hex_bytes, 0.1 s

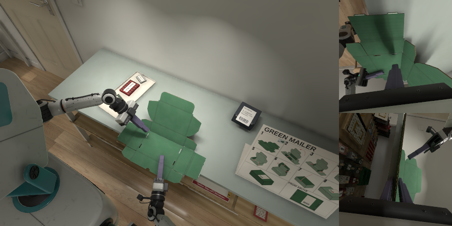R -24 973 374, 8 0 100, 0 -100 0, 20. L -111 906 509, 61 76 -24, 38 0 93, 0. Base. Camera 1776, 1 83 56, 100 -2 0

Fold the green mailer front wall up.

7F480678B800800800D8575F7C38D981086D811FF0800800800
